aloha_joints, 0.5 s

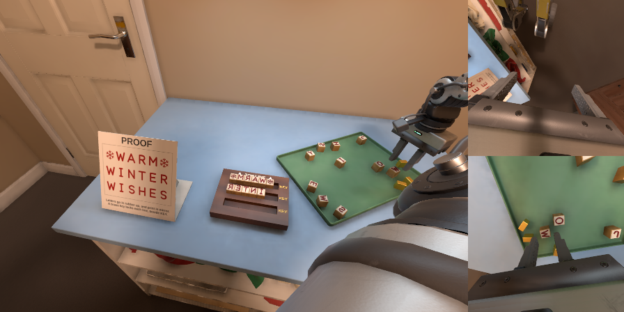R joints 31 114 -81 79 -54 52 -121, 154 -680 60, 0 0 -100, 97 -24 0, 32. L joints -21 132 46 133 -49 76 -118, 283 189 277, 0 0 -100, 0 100 0, 110. Torso joints 355. Base. Head -37 43. Camera 106 -50 474, 58 -44 -68, -61 -79 0
[-0.361, 2.311, 0.807, 2.313, -0.854, 1.329, -2.059, 1.00, 0.549, 1.983, -1.413, 1.383, -0.942, 0.911, -2.112, 0.29, 0.355, 0.000, 0.000, 0.000, -0.653, 0.751]

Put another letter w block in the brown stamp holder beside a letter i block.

[-0.361, 2.311, 0.807, 2.313, -0.854, 1.329, -2.059, 1.00, 0.550, 1.965, -1.435, 1.382, -0.942, 0.884, -2.120, 0.29, 0.355, 0.000, 0.000, 0.000, -0.653, 0.751]
